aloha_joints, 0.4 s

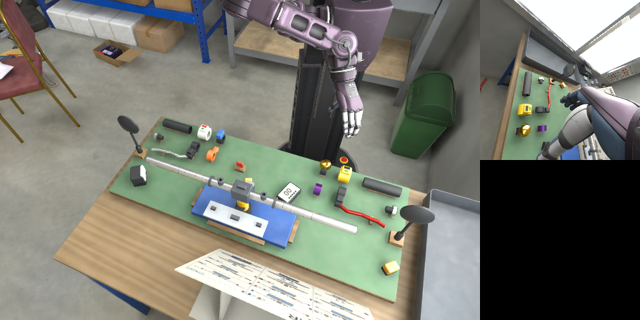R joints 137 40 -122 135 80 -57 64, 404 -74 1085, 4 -18 -98, 86 51 -6, 81, tips 13 -10 103, 18 89 104, 3 90 105, -11 90 102, -24 88 86. Torso joints 667. Base. Camera 1011 -301 1725, -59 -6 -80, -4 100 -5
[2.397, 0.690, -2.129, 2.362, 1.394, -0.995, 1.114, 1.00, 0.013, -0.010, 0.103, 0.018, 0.089, 0.104, 0.003, 0.090, 0.105, -0.011, 0.090, 0.102, -0.024, 0.088, 0.086, 0.667, 0.000, 0.000, 0.000]

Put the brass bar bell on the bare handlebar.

[2.162, 0.753, -2.221, 2.385, 1.065, -0.834, 0.704, 1.00, 0.013, -0.010, 0.103, 0.018, 0.089, 0.104, 0.003, 0.090, 0.105, -0.011, 0.090, 0.102, -0.024, 0.088, 0.086, 0.668, 0.000, 0.000, 0.000]
